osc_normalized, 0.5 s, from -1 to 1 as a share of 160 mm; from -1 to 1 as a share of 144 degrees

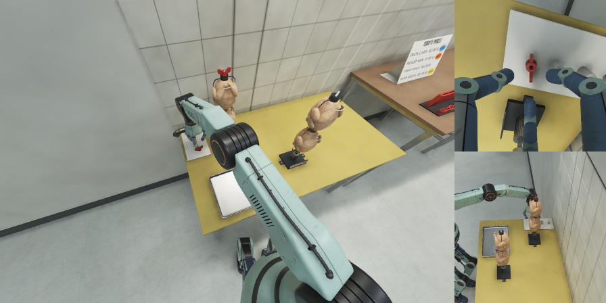R 561 377 92, -1 -1 -100, 100 7 -1, 48, tips 0 -32 147, 27 16 147, -28 16 146. Base. Head 0 56. Camera 46 210 754, 56 0 -83, 0 -100 0

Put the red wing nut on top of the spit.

[0.014, 0.004, -0.014, -0.004, -0.003, -0.389, 0.32, 0.000, 0.000, 0.000, 0.000, 0.000, 0.000, 0.000, 0.000, 0.000, 0.000, 0.000, 0.000, 0.000, 0.000]
